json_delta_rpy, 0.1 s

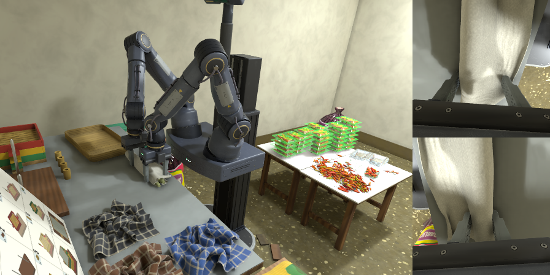R 390 -34 796, 0 0 -100, 100 4 0, 33. L 373 108 796, 0 0 -100, -100 -4 0, 71. Base. Camera 837 997 1390, -57 -72 -39, -80 59 7

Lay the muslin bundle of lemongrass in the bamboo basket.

{"right": {"grip": 0.27}, "left": {"position": {"x": 1.7, "y": 0.0, "z": -0.6}, "rotation": {"roll": -0.2, "pitch": -0.4, "yaw": 0.0}, "grip": 0.62}}
